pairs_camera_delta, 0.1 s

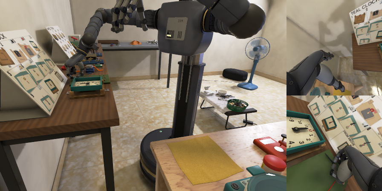R -362 -89 897, -2 91 40, -71 27 -65, 0, tips 17 35 107, 19 55 108, 7 44 70, -10 41 62, -21 40 56. L -35 -199 486, -2 92 40, 69 -28 67, 96, tips 15 12 123, 21 -106 124, 4 -106 125, -13 -107 122, -28 -104 102. Base. Camera 1166, 2 -92 -40

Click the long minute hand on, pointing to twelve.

R: position x=+0 y=-13 z=-6 grip=+1 thumb thumb_x=+1 thumb_y=+7 thumb_z=-3 index index_x=+1 index_y=-7 index_z=-4 middle middle_x=+0 middle_y=+0 middle_z=-3 ring ring_x=+0 ring_y=+1 ring_z=-2 little little_x=+0 little_y=+1 little_z=-2 | L: position x=+0 y=+0 z=+0 | base forward=+0 left=+0 turn_left=+0.0
